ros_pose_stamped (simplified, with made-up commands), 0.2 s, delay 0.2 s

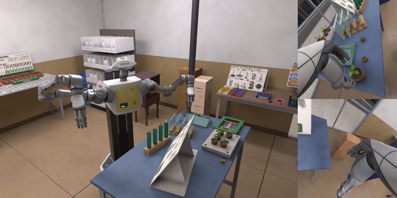R 521 -454 323, 0 0 -100, 98 -20 0, 104, tips 9 -10 133, 25 112 135, 6 113 135, -11 113 131. L 269 559 107, 0 0 -100, -85 53 0, 58, tips 13 -14 134, 26 -88 135, 7 -88 135, -11 -44 71. Base. Camera 1591 -632 851, -81 46 -37, 50 86 -2
right_pose: {position: {x: 0.5208, y: -0.4541, z: 0.3226}, orientation: {x: -0.773, y: -0.634, z: -0.001, w: 0.001}}
right_gripper: {position: 0.1037}
right_thumb: {thumb_x: 0.0088, thumb_y: -0.0100, thumb_z: 0.1331}
right_index: {index_x: 0.0249, index_y: 0.1123, index_z: 0.1349}
right_middle: {middle_x: 0.0065, middle_y: 0.1127, middle_z: 0.1353}
right_ring: {ring_x: -0.0114, ring_y: 0.1131, ring_z: 0.1313}
left_pose: {position: {x: 0.2686, y: 0.5591, z: 0.1073}, orientation: {x: -0.486, y: 0.874, z: 0.000, w: 0.003}}
left_gripper: {position: 0.0580}
left_thumb: {thumb_x: 0.0125, thumb_y: -0.0135, thumb_z: 0.1341}
left_index: {index_x: 0.0259, index_y: -0.0880, index_z: 0.1355}
left_middle: {middle_x: 0.0066, middle_y: -0.0875, middle_z: 0.1355}
left_ring: {ring_x: -0.0109, ring_y: -0.0437, ring_z: 0.0711}
base: {forward: 0.0000, left: 0.0000, turn_left: 0.000}

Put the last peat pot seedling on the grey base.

right_pose: {position: {x: 0.5206, y: -0.4541, z: 0.3227}, orientation: {x: -0.773, y: -0.634, z: -0.001, w: 0.002}}
right_thumb: {thumb_x: 0.0088, thumb_y: -0.0099, thumb_z: 0.1331}
right_middle: {middle_x: 0.0065, middle_y: 0.1127, middle_z: 0.1354}
left_pose: {position: {x: 0.2693, y: 0.5591, z: 0.0690}, orientation: {x: -0.488, y: 0.873, z: 0.001, w: 0.001}}
left_gripper: {position: 0.0585}
left_thumb: {thumb_x: 0.0130, thumb_y: -0.0135, thumb_z: 0.1341}
left_index: {index_x: 0.0260, index_y: -0.0874, index_z: 0.1355}
left_ring: {ring_x: -0.0109, ring_y: -0.0438, ring_z: 0.0710}
